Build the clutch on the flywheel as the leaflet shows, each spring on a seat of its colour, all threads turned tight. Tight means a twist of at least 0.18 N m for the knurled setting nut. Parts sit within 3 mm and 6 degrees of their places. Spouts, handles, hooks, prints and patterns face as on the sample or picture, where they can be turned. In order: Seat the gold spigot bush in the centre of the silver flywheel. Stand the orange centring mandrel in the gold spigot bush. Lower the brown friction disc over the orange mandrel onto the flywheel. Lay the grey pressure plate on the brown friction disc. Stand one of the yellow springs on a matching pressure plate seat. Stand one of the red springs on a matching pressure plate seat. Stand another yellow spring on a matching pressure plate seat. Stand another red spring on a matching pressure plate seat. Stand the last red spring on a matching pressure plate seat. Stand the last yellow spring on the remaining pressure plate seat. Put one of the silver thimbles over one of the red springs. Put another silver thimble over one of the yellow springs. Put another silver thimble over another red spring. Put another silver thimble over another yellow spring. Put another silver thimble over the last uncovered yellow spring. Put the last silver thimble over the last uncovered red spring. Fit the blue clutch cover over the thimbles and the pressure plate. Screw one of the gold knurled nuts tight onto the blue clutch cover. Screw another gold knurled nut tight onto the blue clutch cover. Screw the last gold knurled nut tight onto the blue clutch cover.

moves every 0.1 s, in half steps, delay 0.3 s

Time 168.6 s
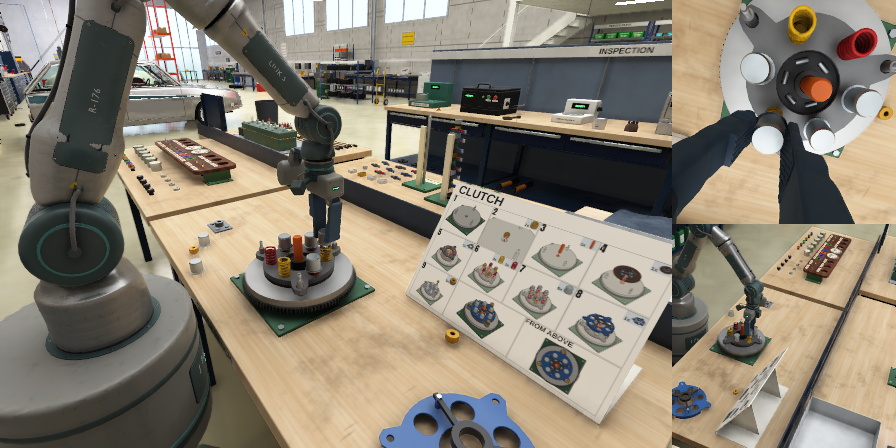C525 R489594432500600501440500580030e430467392

R500510500
hold
hold
hold
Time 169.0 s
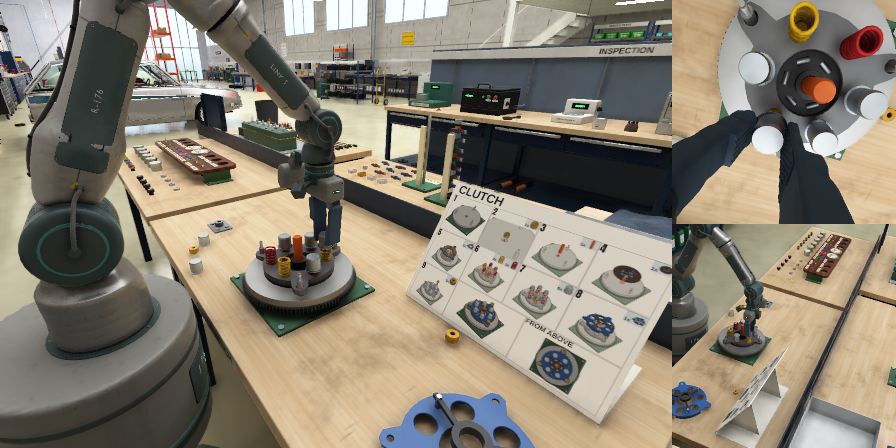C525 R489596432500600501439500580030e431468392

R499498497
R499500497
R499512497
R498522499
R498526499
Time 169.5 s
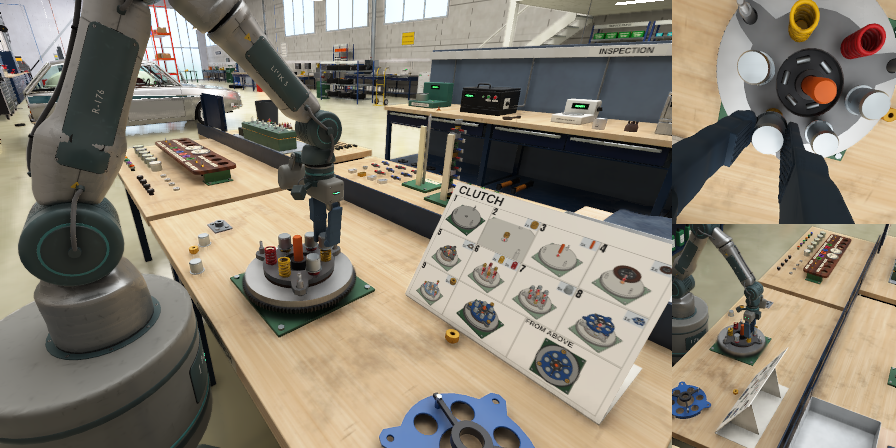C525 R489597432500600501439500580030e431468393

R498520499
R499510497
R499502497
hold
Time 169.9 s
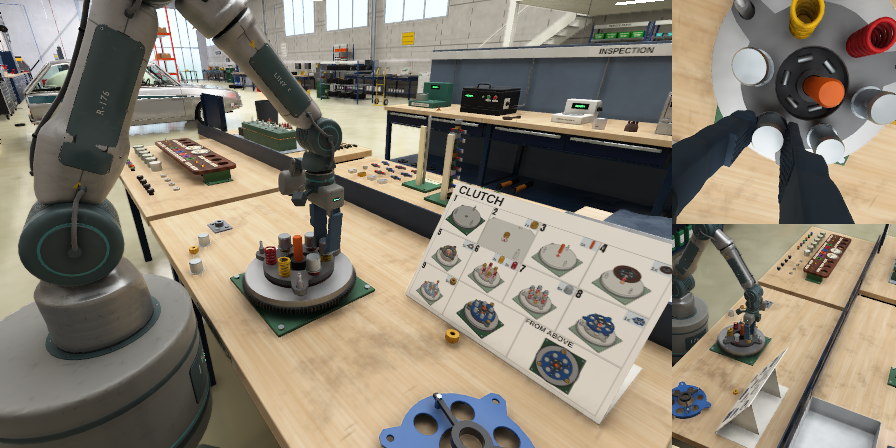C525 R489601432500600501440500580030e434469394

hold
R498498499500502500510
R498498499500502500509
hold
R499498497
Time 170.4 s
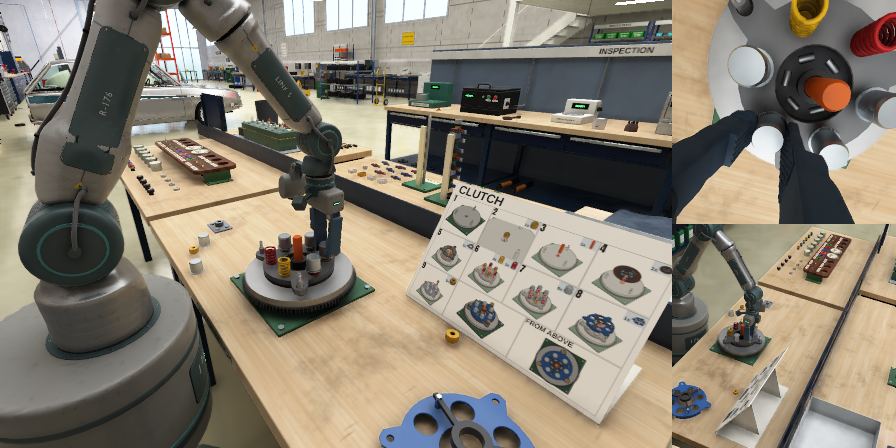C525 R489603432500600501440500580030e434470395

hold
hold
hold
hold
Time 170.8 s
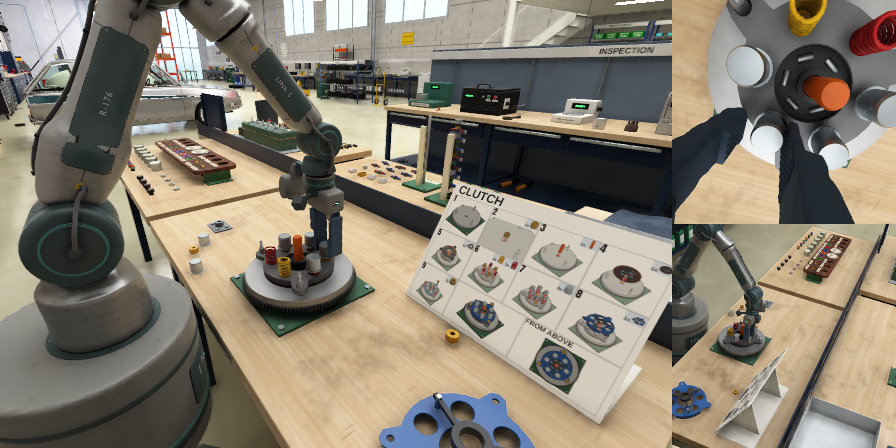C525 R489603432500600501440500580040e435470395

hold
R497496501
R497492501
R497478501
R494462500
R480436502
R460422505
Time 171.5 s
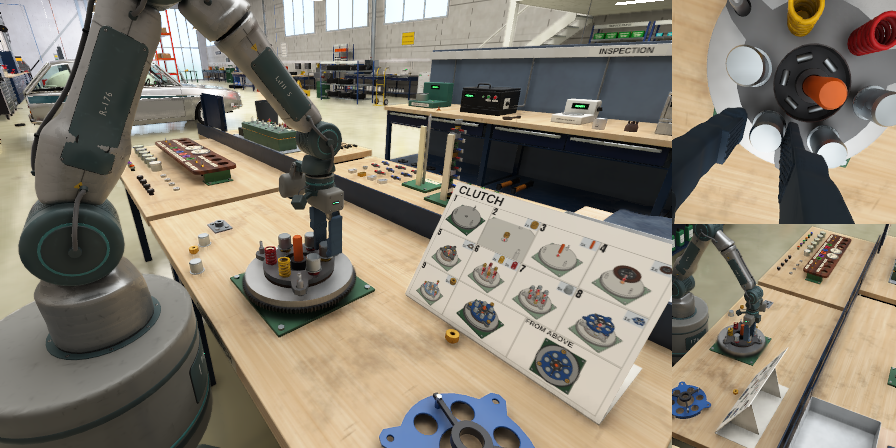C525 R489602432500600501440500580040e434470395

R428436513499500502500
R400466518498498506506
R389492520496498505500
R387506519496500505500
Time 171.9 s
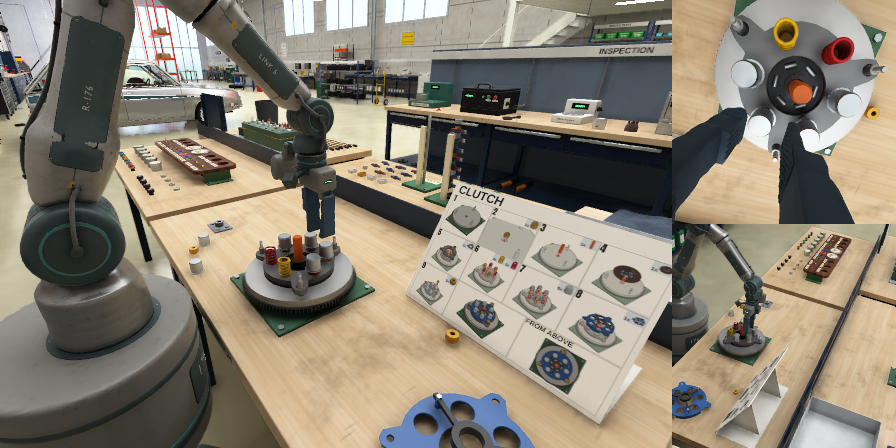C525 R485591433501600501440500580040e426465390

R385516519498500506500
R387522519498500506500
R387528519498500506500
R389532520498500506500
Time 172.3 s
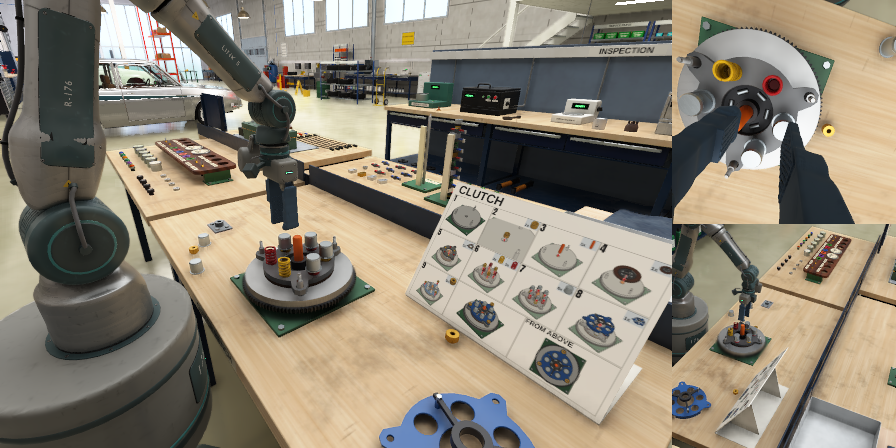C525 R464588437498600498440500580046e414462387

R389536520498500506500
R390538518498500506500
R392540517498500506500
R394544518500500506500
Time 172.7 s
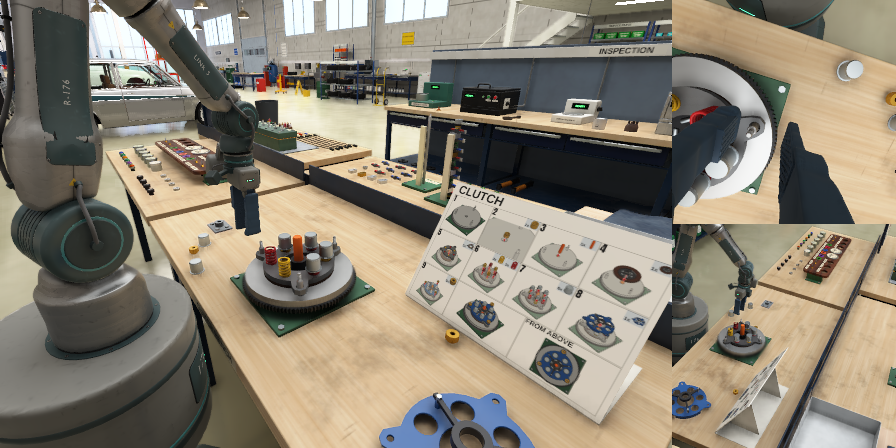C525 R438594441495600496440501580046e408461387

R398548519500500506500
R405550515498500506500
R431544510
R460534505501500504500
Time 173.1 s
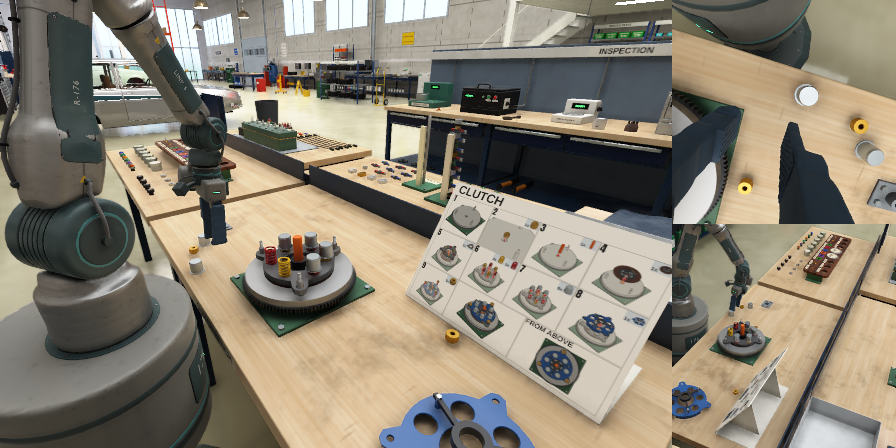C525 R419602445493600494440501580046e405462394

R482518502
R494506500
hold
hold
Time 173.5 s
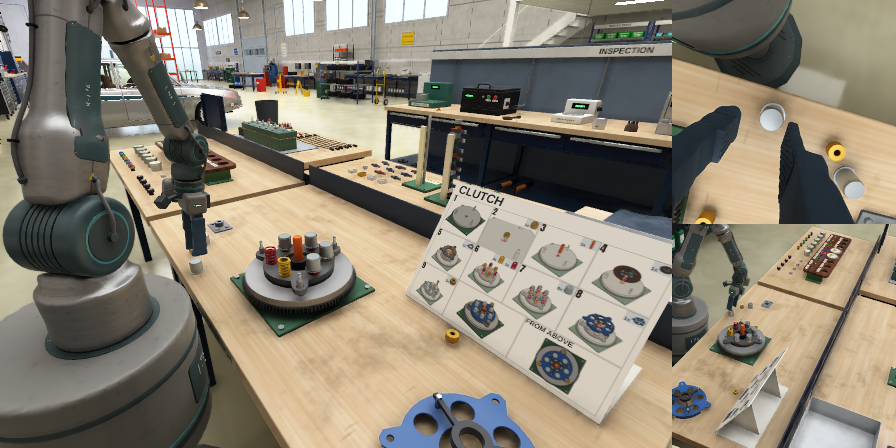C525 R405611447491599492440501580046e403465404

R499508496
R498520495
R496536494
R494544492
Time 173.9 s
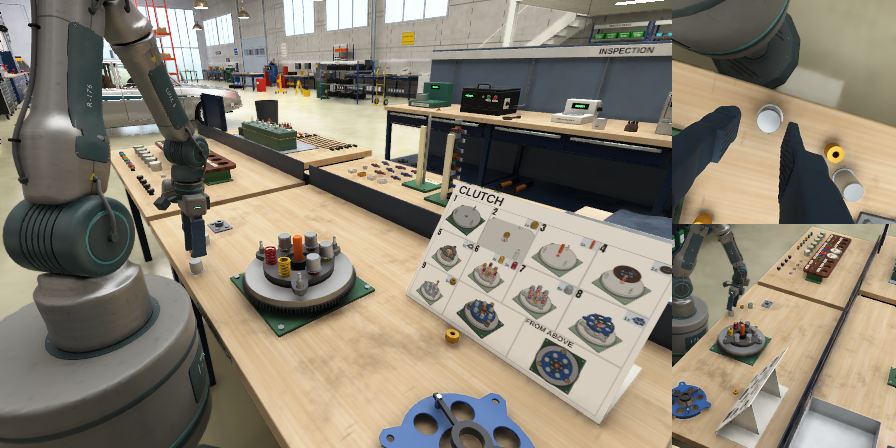C525 R404612448490599493440500580046e403466405

R496538492
R498526495
R498512495
R499504496
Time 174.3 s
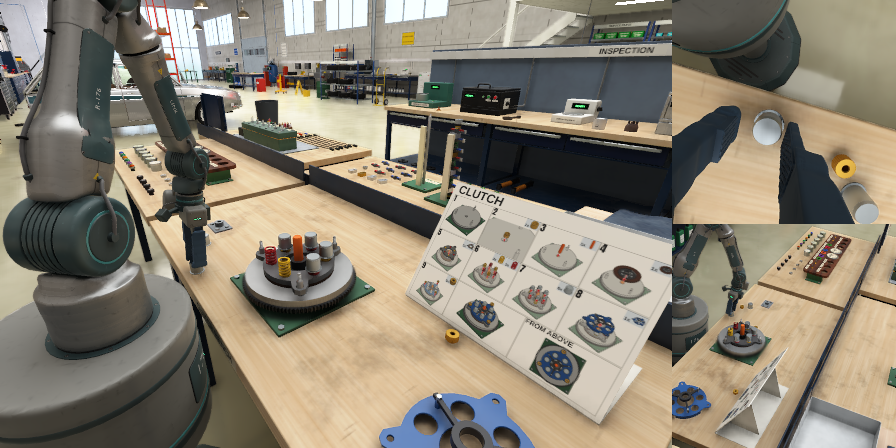C525 R404619447490599493440500580046e404469412

hold
hold
R499498497500500500460
R499498497500500500460
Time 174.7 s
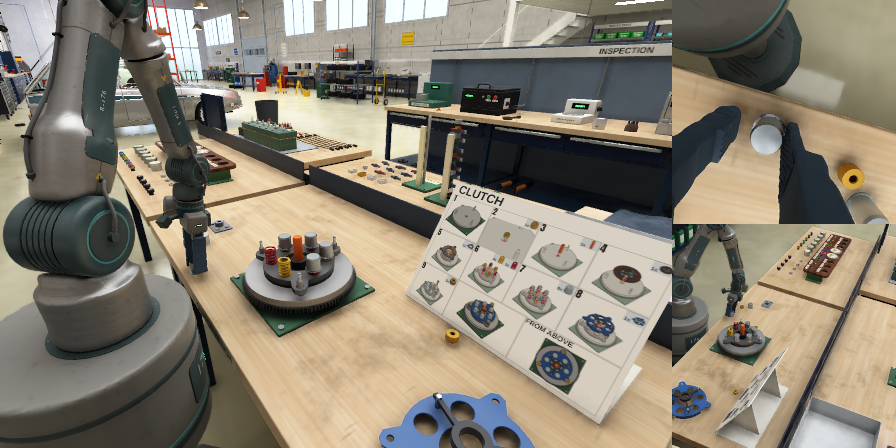C525 R403623446490599493440500580046e404470416

R499498497500500500460
R498498499500500500462
hold
hold
hold
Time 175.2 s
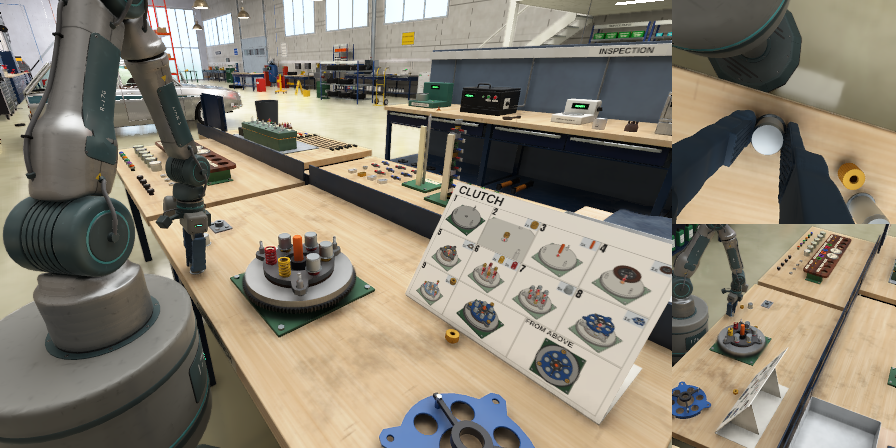C525 R404623446490599493440500580031e404471416

hold
R504484495
R509468493
R530450481
R553440470
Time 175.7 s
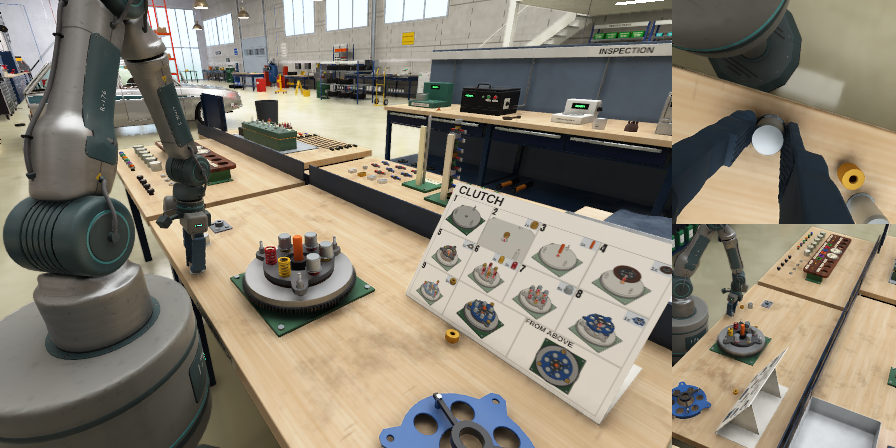C525 R403623446490599493440500580030e404471416

R571438461
R578442460
R583446457
R586450456
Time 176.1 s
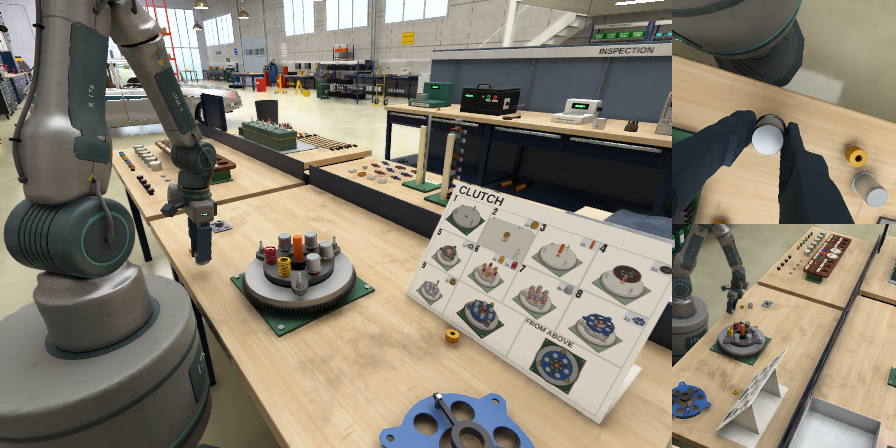C525 R411612442489599494440499580030e406466405

R586454454
R586456454499500497500
R588458455
R589460453
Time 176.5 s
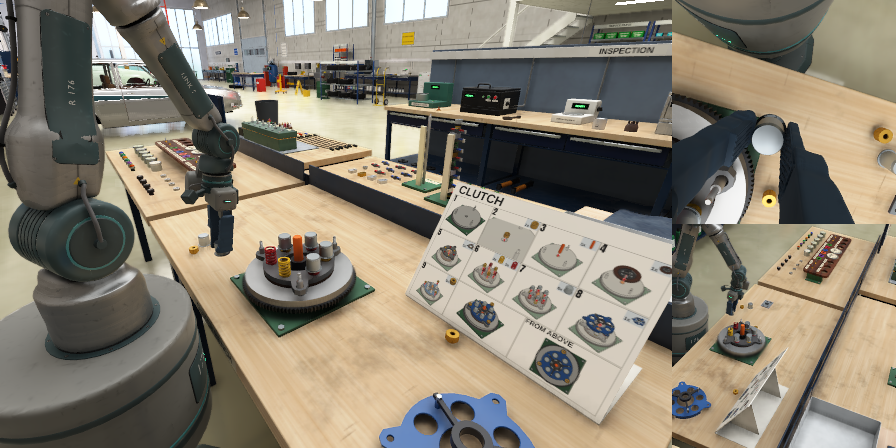C525 R428602434489599494440498580030e408462390

R591466452
R591470452
R591482454
R583494457
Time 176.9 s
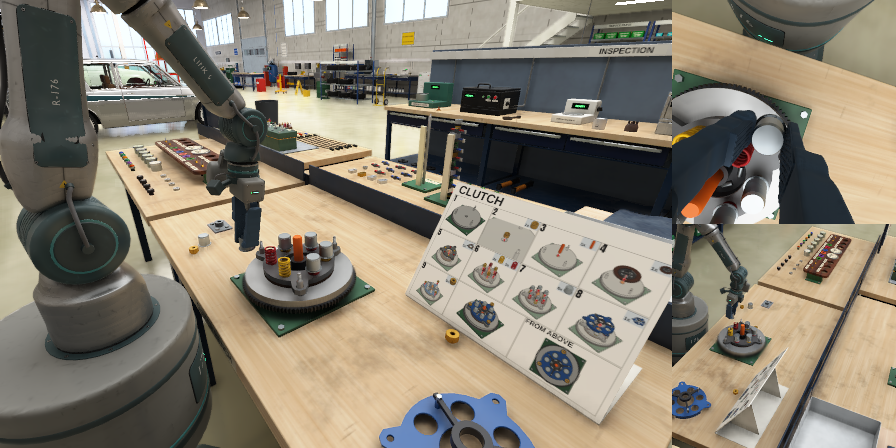C525 R447594425489599494440498580030e408461382

R557510469
R529520485
R510516495
hold
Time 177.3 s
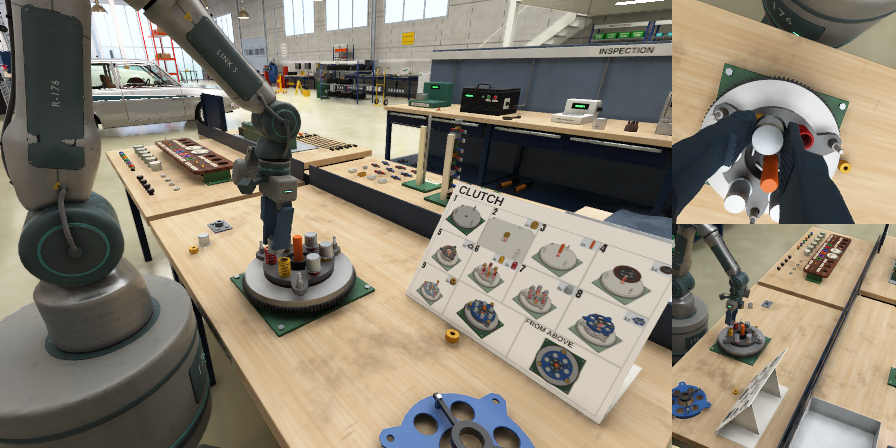C525 R464591416489599494440498580030e414461381

hold
R498498499
R498500499
R498504499
R500510500
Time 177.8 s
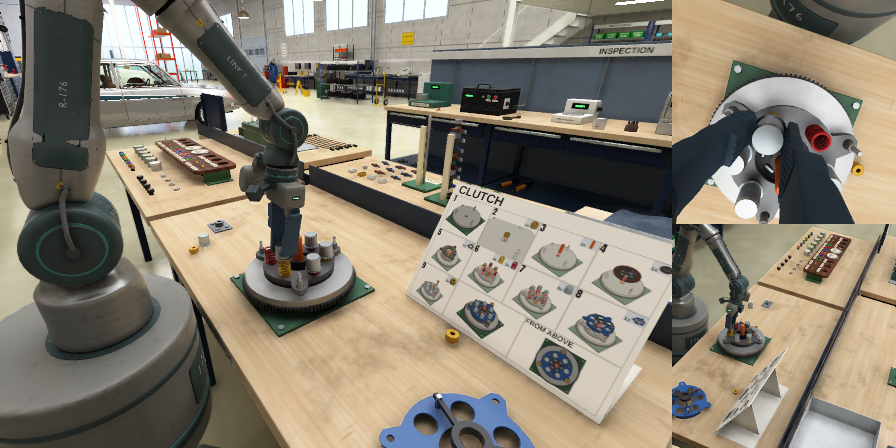C525 R467594415490599493440499580030e417462383

R500512500
R499510497
hold
hold
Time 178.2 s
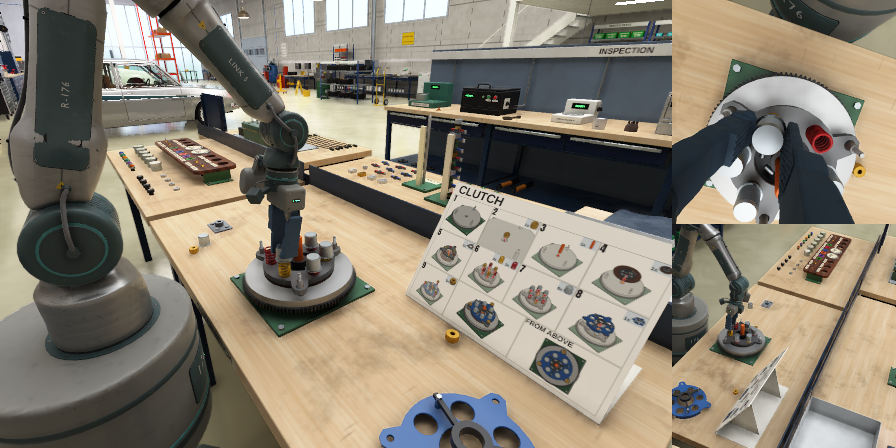C525 R467596415490599493440499580030e418462384

R498498499
hold
R498500499
R498510499
R498522499
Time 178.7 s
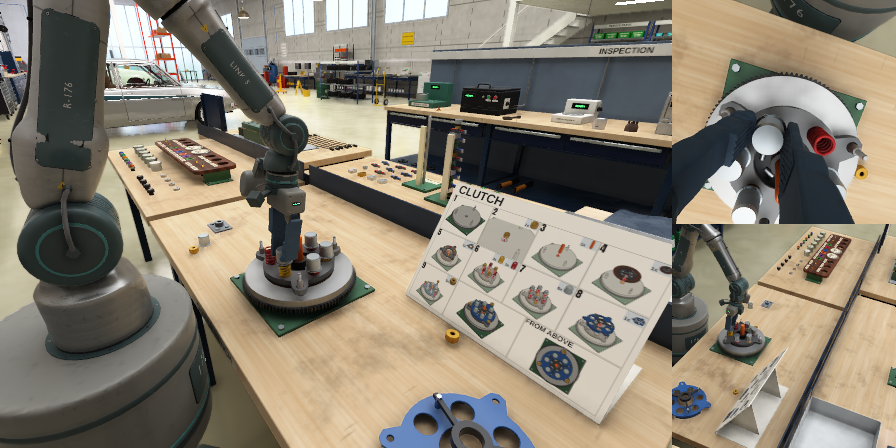C525 R467597415490599493440499580030e419463384

R499526497
R499522497
R498512499
hold
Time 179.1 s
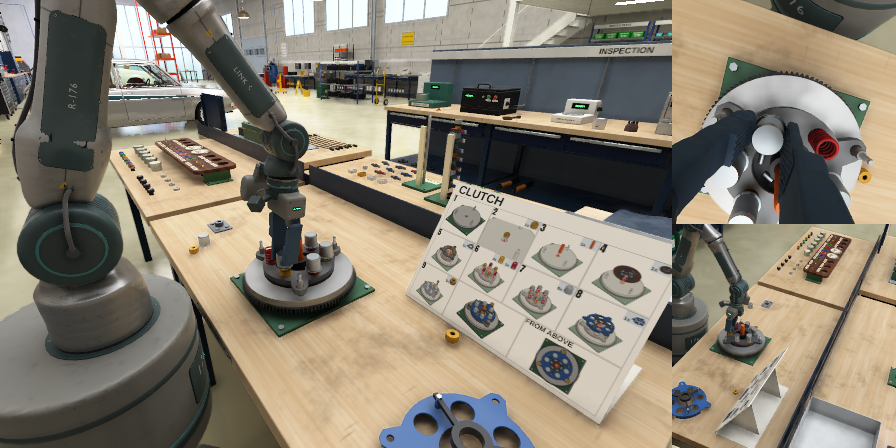C525 R467600415490599493440499580030e421463385

hold
hold
R499498497501500498510
R499498497501500498509
hold
